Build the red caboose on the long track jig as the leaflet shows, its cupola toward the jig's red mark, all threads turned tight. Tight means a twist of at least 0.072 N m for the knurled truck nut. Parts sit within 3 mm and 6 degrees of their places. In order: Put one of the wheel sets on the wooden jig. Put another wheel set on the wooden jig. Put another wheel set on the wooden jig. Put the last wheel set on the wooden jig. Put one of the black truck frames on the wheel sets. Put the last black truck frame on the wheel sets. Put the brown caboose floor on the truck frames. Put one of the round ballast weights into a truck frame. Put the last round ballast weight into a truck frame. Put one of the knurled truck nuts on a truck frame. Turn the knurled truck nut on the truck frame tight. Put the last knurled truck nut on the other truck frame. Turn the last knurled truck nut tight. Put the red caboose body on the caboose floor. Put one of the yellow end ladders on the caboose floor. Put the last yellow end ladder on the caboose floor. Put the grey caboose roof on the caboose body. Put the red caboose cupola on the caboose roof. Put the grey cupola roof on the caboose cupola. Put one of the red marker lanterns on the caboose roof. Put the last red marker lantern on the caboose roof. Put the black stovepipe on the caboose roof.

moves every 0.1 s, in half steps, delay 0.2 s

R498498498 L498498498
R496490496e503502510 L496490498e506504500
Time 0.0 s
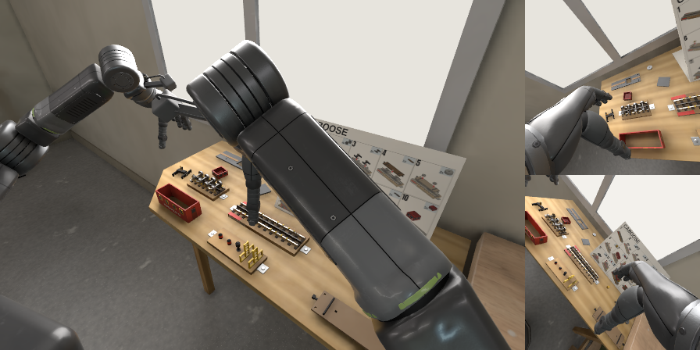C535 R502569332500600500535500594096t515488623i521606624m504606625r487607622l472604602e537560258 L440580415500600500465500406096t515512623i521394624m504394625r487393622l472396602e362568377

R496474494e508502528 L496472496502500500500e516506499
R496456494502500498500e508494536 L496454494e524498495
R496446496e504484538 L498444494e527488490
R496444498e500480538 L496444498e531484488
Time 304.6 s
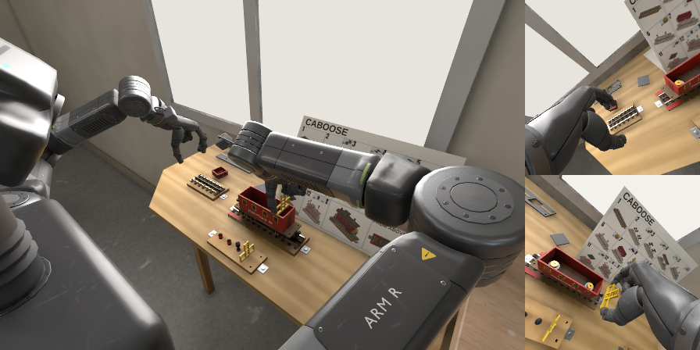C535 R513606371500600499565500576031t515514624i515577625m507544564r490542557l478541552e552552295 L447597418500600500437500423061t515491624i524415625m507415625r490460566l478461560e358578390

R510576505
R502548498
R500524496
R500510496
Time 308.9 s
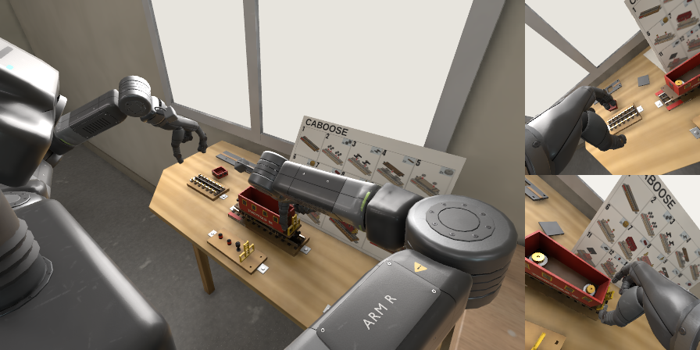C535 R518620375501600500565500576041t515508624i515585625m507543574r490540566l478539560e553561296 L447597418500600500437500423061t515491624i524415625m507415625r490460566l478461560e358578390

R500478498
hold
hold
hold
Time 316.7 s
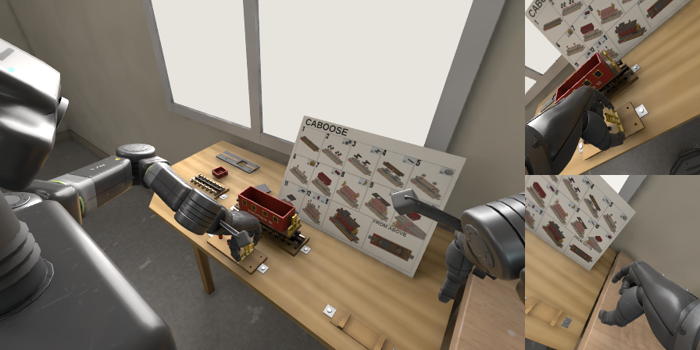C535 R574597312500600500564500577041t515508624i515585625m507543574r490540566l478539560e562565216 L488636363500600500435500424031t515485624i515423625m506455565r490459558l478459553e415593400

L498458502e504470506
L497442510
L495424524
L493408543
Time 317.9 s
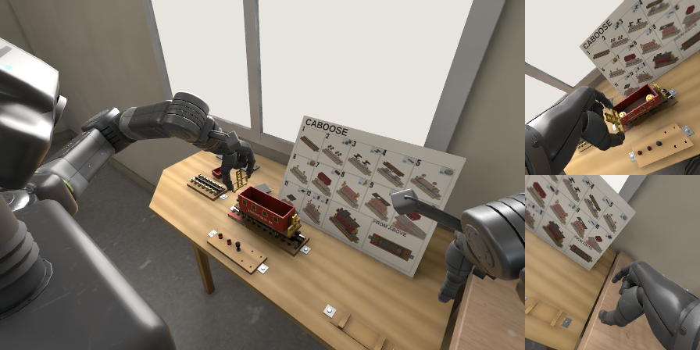C535 R574597312500600500564500577041t515508624i515585625m507543574r490540566l478539560e562565216 L485595385500600500435500424031t515485624i515423625m506455565r490458557l478459552e402570403

L488550567
L491588549
L492606533e468546494
L495608516e474544494
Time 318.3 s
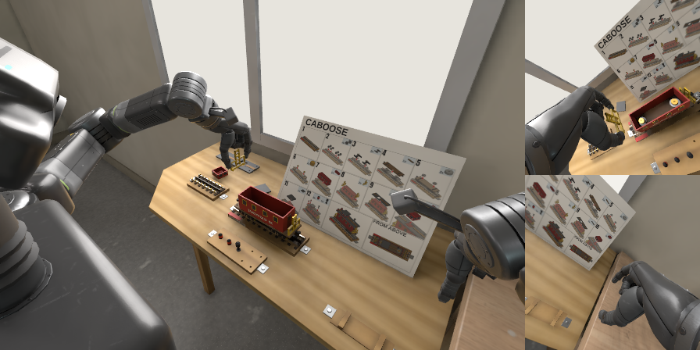C535 R574597312500600500564500577041t515508624i515585625m507543574r490540566l478539560e562565216 L483594401500600501435500424031t515485624i515423625m506455565r490458557l478459552e395572403

L496604506e480544493
L498586500e488536495
L498552500
L500524500
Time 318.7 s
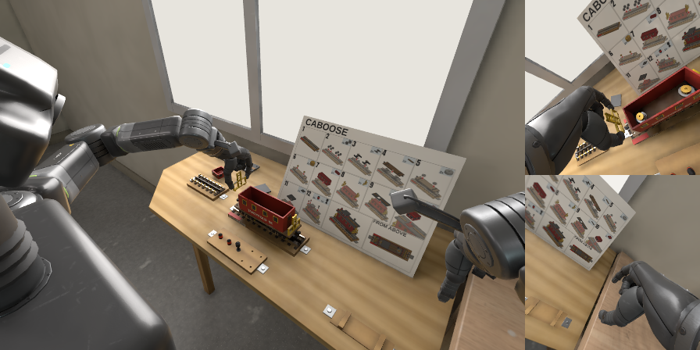C535 R574597312500600500564500577041t515508624i515585625m507543574r490540566l478539560e562565216 L482619406499600501435500424031t515485624i515423625m506455565r490458557l478459552e388584401

L498512498
hold
L498500500
hold
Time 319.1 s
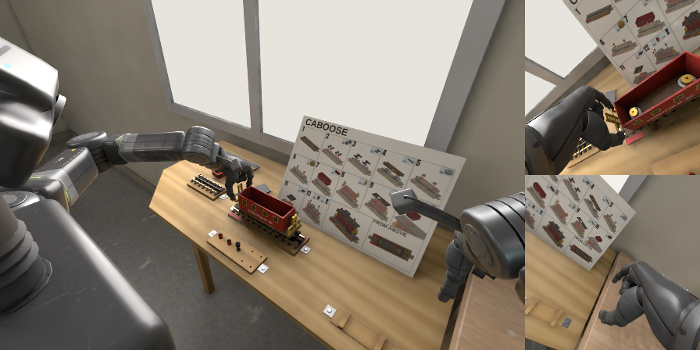C535 R574597312500600500564500577041t515508624i515585625m507543574r490540566l478539560e562565216 L482624406500600501435501424031t515485624i515423625m506455565r490458557l478459552e388585401

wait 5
L500500498
L500504496
L498508498
L498508498
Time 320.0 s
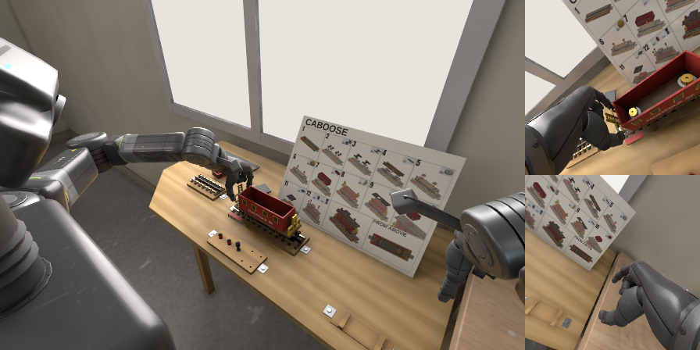C535 R574597312500600500564500577041t515508624i515585625m507543574r490540566l478539560e562565216 L482625406500600501435501424031t515485624i515423625m506455565r490458557l478459552e388585401

L498508500
L498506500
hold
L498502500
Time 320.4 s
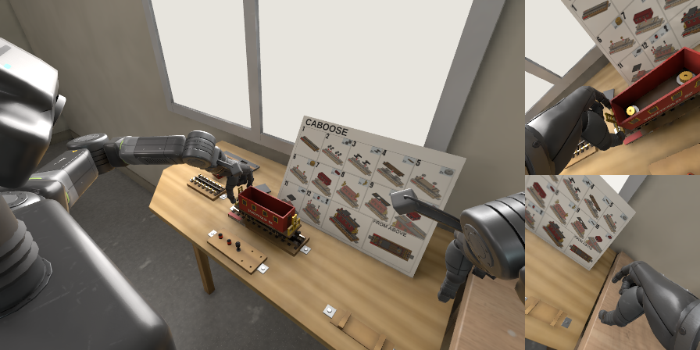C535 R574597312500600500564500577041t515508624i515585625m507543574r490540566l478539560e562565216 L482626405500600501435501424031t515485624i515423625m506455565r490458557l478459552e388586401

hold
hold
hold
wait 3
Lt500495500i501506500
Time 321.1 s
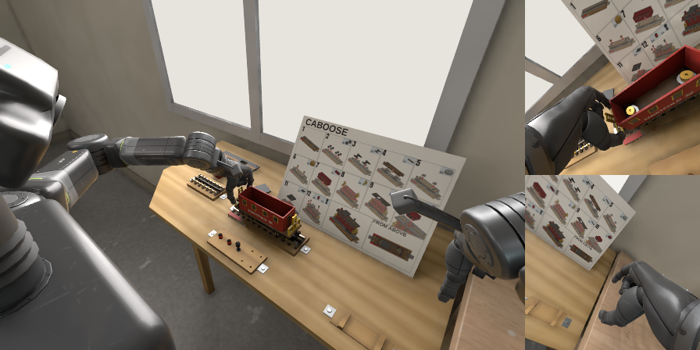C535 R574597312500600500564500577041t515508624i515585625m507543574r490540566l478539560e562565216 L482627406500600501435501424032t515486624i515422625m506455565r490458557l478459552e388586401

Lt500498500i500502500
Lt500501500i500499500
L498500498t500501500i500499500
Lt500502500i500498500
Lt500503500i500498500
L498498500t500505500i500494500m500500501r500500501l500500501
Lm500501505r500500502l500500503
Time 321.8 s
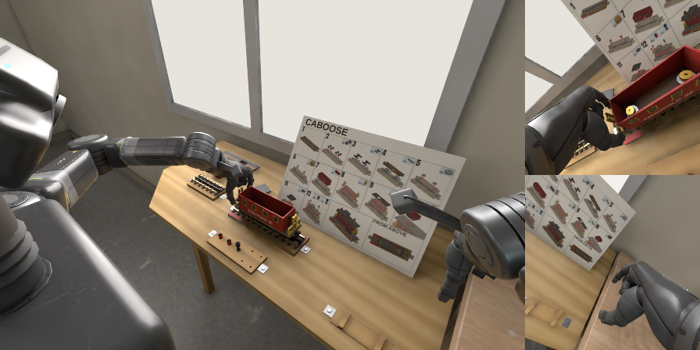C535 R574597312500600500564500577041t515508624i515585625m507543574r490540566l478539560e562565216 L482627405500600501435501424034t515487624i515421626m506455565r490458557l478459552e388587401

Lm500500506r500501506
Lm500500506l501502505
L498496500m500500505r500500504l501502503
L498490500r500500502l500500502
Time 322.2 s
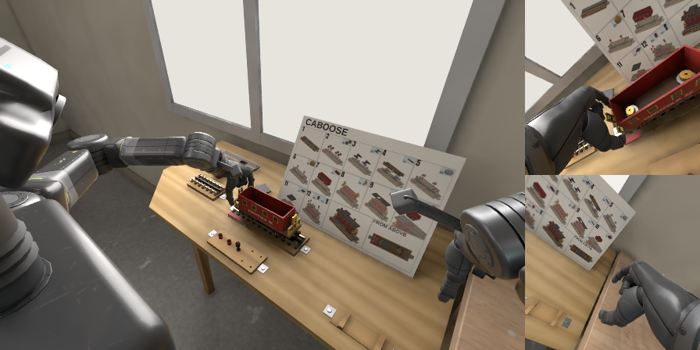C535 R574597312500600500564500577041t515508624i515585625m507543574r490540566l478539560e562565216 L482627405500600501435501424041t515492624i515415626m506456570r490459561l478459555e388586401

L498484500r500500502l500500502
L498472498
L498462498
L500456498500502500500r500501501
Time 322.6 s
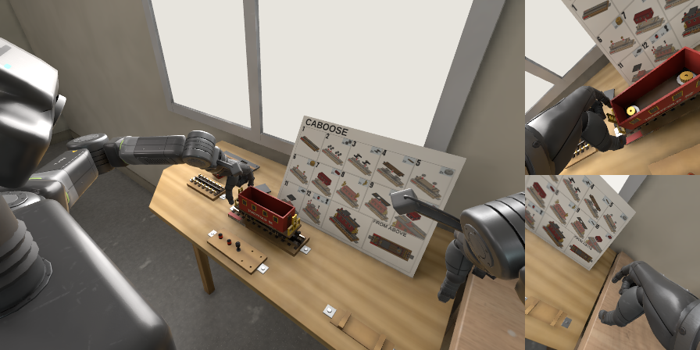C535 R574597312500600500564500577041t515508624i515585625m507543574r490540566l478539560e562565216 L482626406500600501435501424042t515492624i515415625m506456574r490459564l478460558e388586401

L500458500
L500468500
L498478500m500500501
L498488500
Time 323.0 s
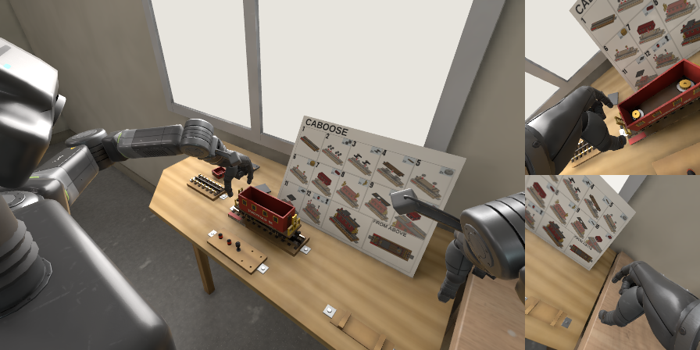C535 R574597312500600500564500577041t515508624i515585625m507543574r490540566l478539560e562565216 L482618405500600501435501424042t515492624i515415625m506456574r490460566l478461559e389583401

hold
hold
hold
hold
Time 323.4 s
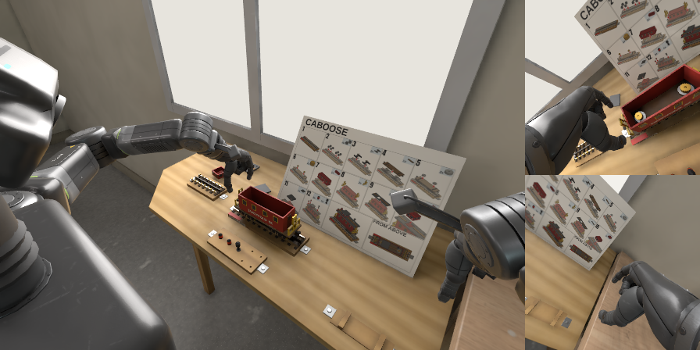C535 R574597312500600500564500577041t515508624i515585625m507543574r490540566l478539560e562565216 L482615406500600501435501424042t515492624i515415625m506456575r490460566l478461559e389582401

hold
Lt500502501i501497501m500501504
Lt500508501i503490501m499497522
Lt500515500i506487500m498475542
Lt500517498i506484498m500451544
Li506489498m501442528
Lm502464509
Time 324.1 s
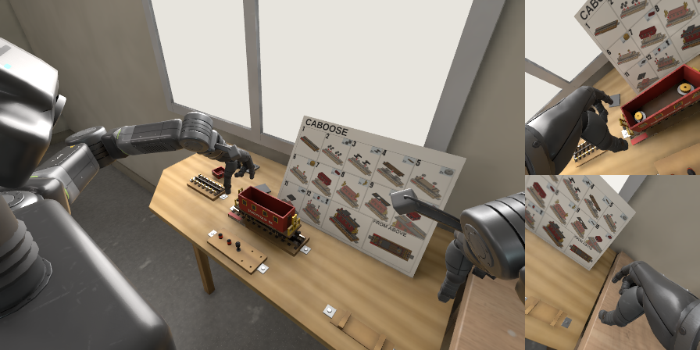C535 R574597312500600500564500577041t515508624i515585625m507543574r490540566l478539560e562565216 L482615405500600501435501424072t515506624i520401626m504436616r490460566l478461559e389582401

Lm501480500
Lt500501500
Lm500495500
hold
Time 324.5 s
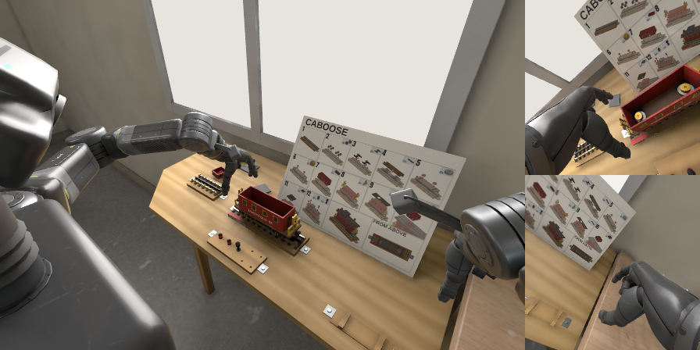C535 R574597312500600500564500577041t515508624i515585625m507543574r490540566l478539560e562565216 L482615405500600501435501424096t515511623i524395624m506397625r490460566l478461559e389582401

hold
L493488520t500496501i500504501m500506500
L491482547t500491501i500510501m500511500
L487490577t500489501i500512501m500512500
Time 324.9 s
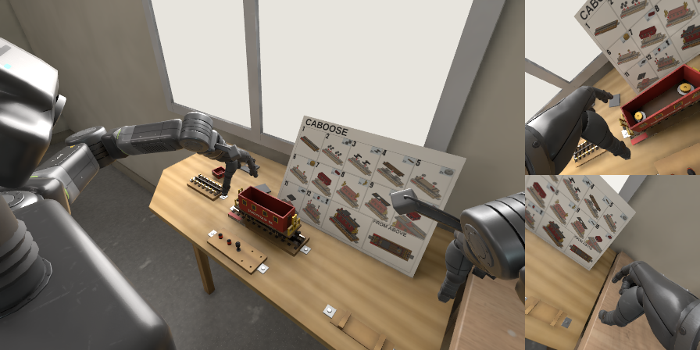C535 R574597312500600500564500577041t515508624i515585625m507543574r490540566l478539560e562565216 L482615407500600501435501424096t515511623i524396625m506395625r490460566l478461559e389582401

L484506599t500494501i500505500m500501500e480496497
L480520607t500493501i500501500m500502500r500500499e482498497
L480524607t500498500i500501500m500503500r500499500
L480528607500502498500t500498500i500504500m500505500
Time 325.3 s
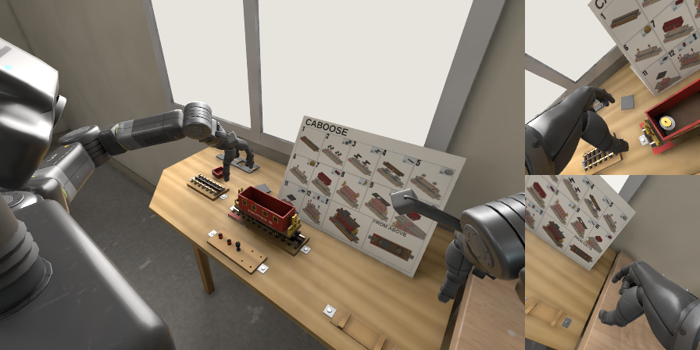C535 R574597312500600500564500577041t515508624i515585625m507543574r490540566l478539560e562565216 L479615425499600501435500424082t515501625i524405626m506403625r490460566l478461559e385581401

L482530607t500498499m500505500r500500501
L482532605t500499500i499500500m500502500
L484534603t500491500i499503500m500505500r500500498l501500499
L484536603t500499500i500499500m500501500r500500499l501500500
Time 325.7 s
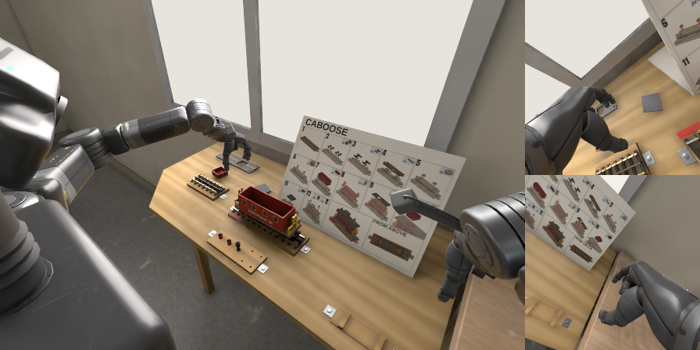C535 R574597312500600500564500577041t515508624i515585625m507543574r490540566l478539560e562565216 L476622447500600500434500425074t515498625i524409626m506409625r490460566l478460559e386583401

L484536603t500493500i500503500m500503500r500500499l501500499
L484536603502502500500t500503500i501500500m500499500r500500501l500500501
L484534599
L487528583
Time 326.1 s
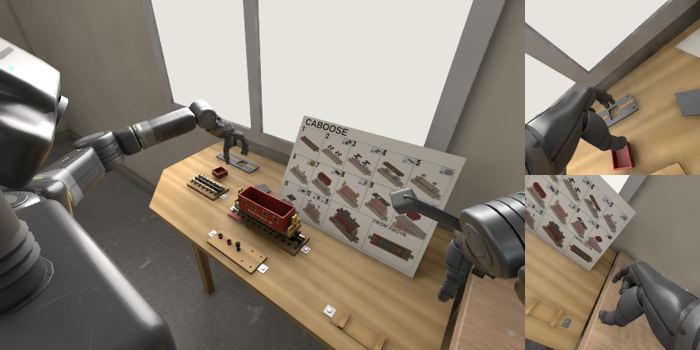C535 R574597312500600500564500577041t515508624i515585625m507543574r490540566l478539560e562565216 L473629466500600500434500425067t515493625i523410626m506411625r490460565l479460559e392585402

L492520561
L496516530
L499512510
L500506498500500500500
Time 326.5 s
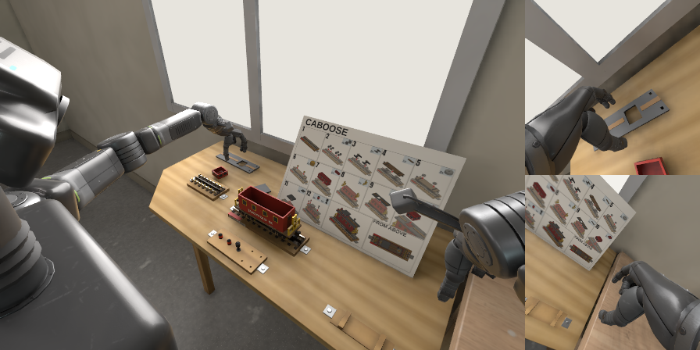C535 R574597312500600500564500577041t515508624i515585625m507543574r490540566l478539560e562565216 L470635483500600500433500425071t515496625i524410626m506410625r490460566l479460560e409586402

hold
L500498498
hold
hold
hold
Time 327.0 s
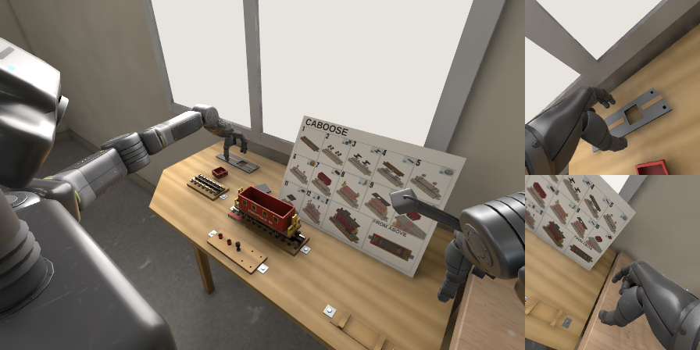C535 R574597312500600500564500577041t515508624i515585625m507543574r490540566l478539560e562565216 L471636483500600500433500426071t515496625i524410626m506410625r490460566l479460560e409587402

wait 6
L500508496
L500520496
L500528498
L500526500t500499500i500501500m500503500
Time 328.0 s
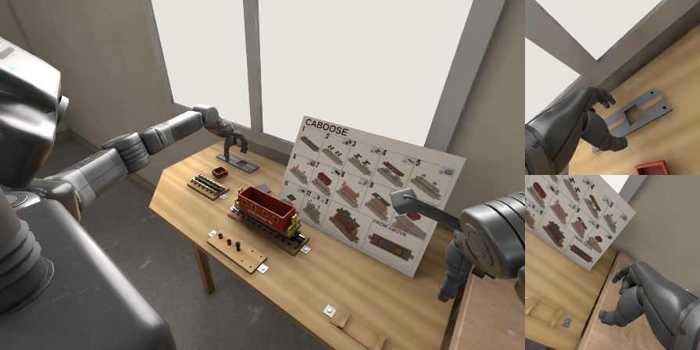C535 R574597312500600500564500577041t515508624i515585625m507543574r490540566l478539560e562565216 L471637482500600500433500425071t515496625i524410626m506410625r490460566l479460560e409588401

L500520498t500497500i500503500m500505500
L498510498m500505500
L498502498t500497500i500503500m500505500
Lt500497500i500504500m500505500
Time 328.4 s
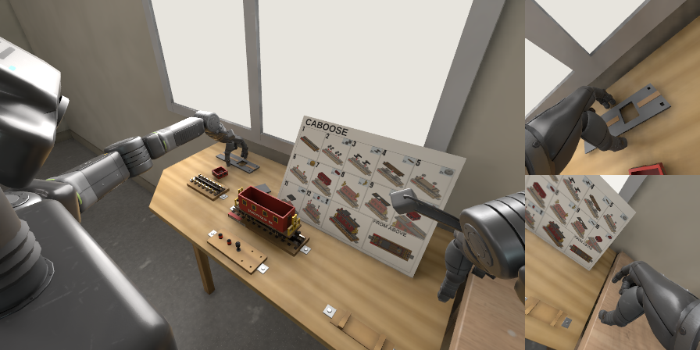C535 R574597312500600500564500577041t515508624i515585625m507543574r490540566l478539560e562565216 L471642483500600500433500425069t515495625i524411626m506412625r490460566l479460560e411590401

Lm500505500
Lt500497500i500504500m500505500
Lt500497500i500504500m500505500
Li500504500m500505500
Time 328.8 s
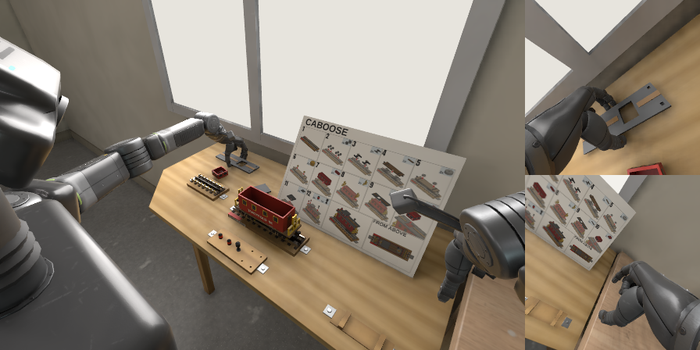C535 R574597312500600500564500577041t515508624i515585625m507543574r490540566l478539560e562565216 L471643483500600500433500425060t515492625i524415626m506418625r490460566l479460560e411590401

Lt500502500i500505500m500499500
Li500505500m500499500
Li500506500
Lt500499500i500501500m500501500
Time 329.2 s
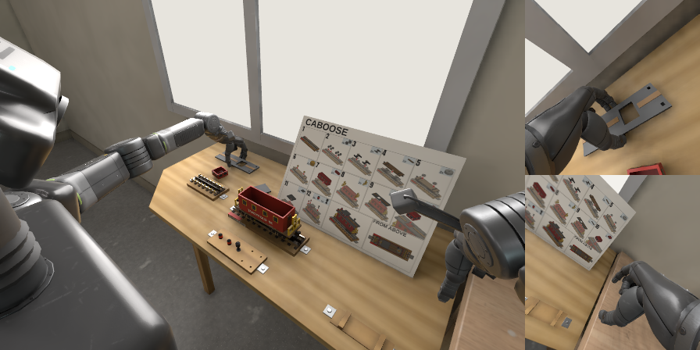C535 R574597312500600500564500577041t515508624i515585625m507543574r490540566l478539560e562565216 L471643483500600500433500425057t515492625i524421626m506420625r490460566l479460560e411590401

Lt500493499i499502499m500504499r500500499l500500499
Lt501489499i499502499m500505499r500500497l501500497
Li499503499
Lt500491500i500506500m500506500r500500497
